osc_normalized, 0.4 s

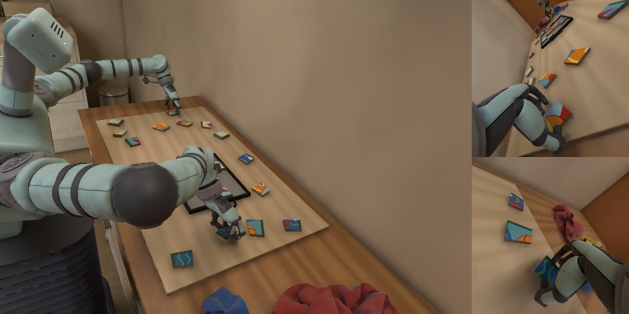R 496 -353 38, 0 0 -100, 38 -92 0, 22, tips 13 16 91, 14 62 91, 6 37 53. L 626 393 27, 0 0 -100, -33 94 0, 29, tips 13 -11 91, 13 -68 92, 5 -37 63. Base. Camera 194 -817 627, 46 70 -54, 86 -49 10

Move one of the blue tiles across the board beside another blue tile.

[0.000, 0.004, -0.118, 0.000, 0.000, 0.000, 0.84, 0.000, 0.000, 0.000, 0.000, 0.000, 0.000, 0.000, 0.000, 0.000, 0.000, 0.000, 0.000, 0.000, 0.000, 0.000, 0.28, 0.000, 0.000, 0.000, 0.000, 0.000, 0.000, 0.000, 0.000, 0.000, 0.000, 0.000, 0.000]
